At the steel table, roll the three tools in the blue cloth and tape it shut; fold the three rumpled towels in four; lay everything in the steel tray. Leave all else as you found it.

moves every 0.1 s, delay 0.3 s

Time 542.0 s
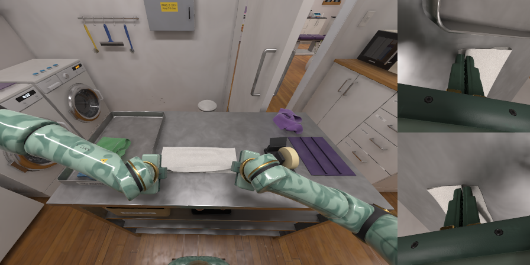C545 R539616319500584555476553419012e605593267 L465615315500584554500446584010e400539295 E500545

R500501496484498499505 L500500497485500500505
R500501495484498499500e496490516 L500501496485500500500
R500501495484498499505e497489514 L501501495485500500505
R500501495485499499500e498487514 L500501494485500500500
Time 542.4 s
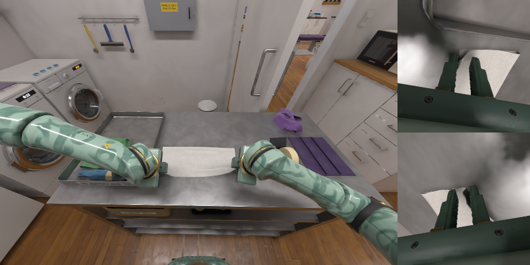C545 R539616318500592540479539410019e603591272 L465616315499592539500461592019e399536294 E500545

R501501493486499499500 L500501493486500500500
R501501490489499500500 L500501491489500500500
R501500488492500500500 L500500489492500500500
R500499486494500500500 L500499488494500500500
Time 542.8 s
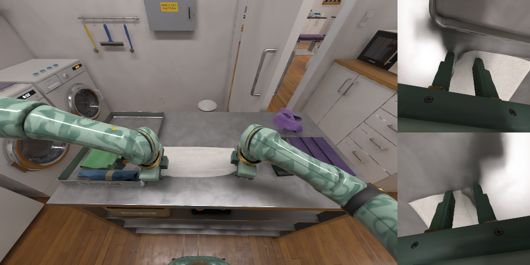C545 R539617316500599517482517403029e602586278 L465616313500599517500483599029e400533294 E500545

R499498486496500500503 L500498488495500500503
R499496489497502500500 L500495491497501500500
R499492493499505500500 L501491494499502500500
R498489496500506500500 L501488497499503500500
